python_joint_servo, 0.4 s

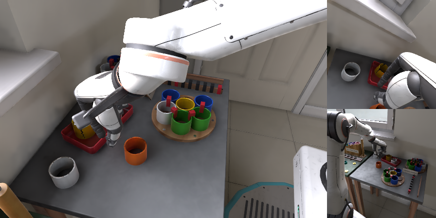R joints -26 15 98 -53 55 54, 665 195 93, 0 -2 -100, 93 -36 1, 3, tips 21 49 176, 22 84 179, 9 61 105, -14 57 94, -30 55 84. Torso joints 309. Base. Camera 432 476 493, 25 -70 -67, -93 -37 5
arm.servo_j([-0.448, 0.269, 1.707, -0.924, 0.952, 0.943])
arm.gripper.move(0.003)
arm.move_thumb(0.021, 0.049, 0.176)
arm.move_index(0.022, 0.084, 0.179)
arm.move_middle(0.009, 0.061, 0.105)
arm.move_ring(-0.014, 0.057, 0.094)
arm.move_little(-0.030, 0.055, 0.084)
torso.move(0.309)
base.move(0.000, 0.000, 0.000)

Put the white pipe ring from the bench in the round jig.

arm.servo_j([-0.469, 0.392, 1.573, -0.736, 0.786, 0.675])
arm.gripper.move(0.002)
arm.move_middle(0.009, 0.061, 0.106)
